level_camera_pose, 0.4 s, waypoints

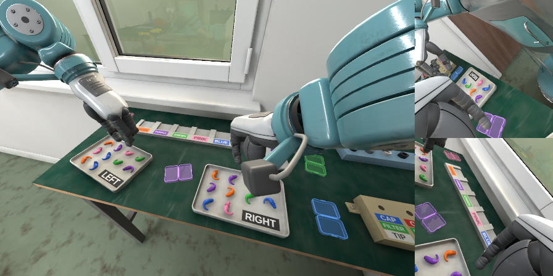R 67 228 175, 0 100 0, -31 0 95, 5, tips 15 32 124, 16 59 124, 6 44 73. L -192 228 244, 0 100 0, -90 1 44, 10, tips 15 -29 124, 16 -63 125, 6 -44 73. Base. Camera 357, 0 68 74, 100 0 0
R517557294500600500469500595005t500500500i500500500m500500500 L452557311500600500410501544010t500500500i500500500m500500500 B500500500

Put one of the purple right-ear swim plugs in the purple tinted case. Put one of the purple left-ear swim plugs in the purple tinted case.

R510564296500600500457500590005t499500501i499503501m500500501 L447566313500600500439500579009t500499501i500498501m500500501
